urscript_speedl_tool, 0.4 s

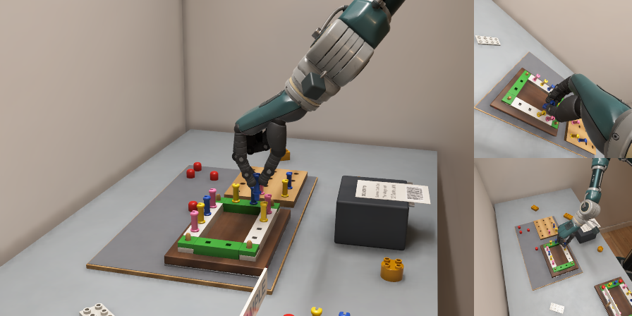R 32 325 854, -3 100 2, -96 -4 27, 0, tips 15 39 124, 24 54 126, 6 52 125, -10 42 58, -22 41 53. Base. Camera 443, 0 33 95, 100 0 0

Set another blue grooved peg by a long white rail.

speedl(in_tool([0.042, -0.021, 0.057, -0.01, 0.00, 0.00]), a=5)
rq_move(255)
set_thumb([-0.001, -0.005, 0.003])
set_index([0.000, 0.000, 0.000])
set_middle([0.000, 0.001, 0.003])
set_ring([0.001, 0.002, -0.003])
set_little([-0.001, 0.002, -0.003])
set_base([0.000, 0.000, 0.000])
